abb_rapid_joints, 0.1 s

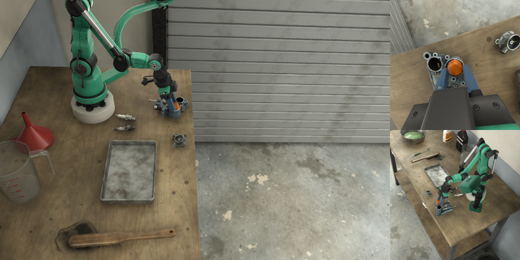R joints -38 7 149 1 72 -1, 219 177 61, 22 20 -95, 63 -77 -2, 28. Camera 821 -432 852, -43 53 -73, 73 68 6
MoveAbsJ [-38.2,6.8,148.6,1.4,72.5,-1.2], vmax, fine, tool0;
g_MoveTo 28.2;

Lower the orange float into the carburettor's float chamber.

g_MoveTo 40.2;
